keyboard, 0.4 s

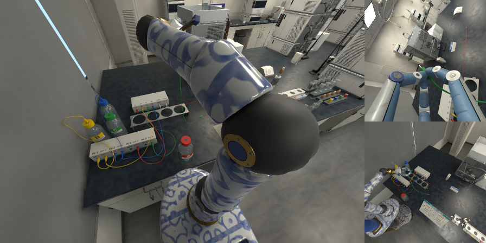R 0 147 592, 30 25 92, -6 97 -24, 1, tips 0 -4 139, 11 2 143, -10 2 143. Base. Camera 796, 0 75 66, 100 0 0

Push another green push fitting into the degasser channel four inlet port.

> a45 f98 s24 k8 q7 j2 z18
